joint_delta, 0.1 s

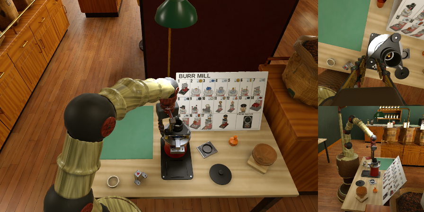R joints 59 0 28 98 0 55 -47, 289 -428 236, 0 1 -100, -21 -98 -1, 33. Torso joints 144. Base. Camera -230 -119 1084, 59 -31 -75, -47 -88 -1

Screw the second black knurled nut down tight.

R499501500499496501244500
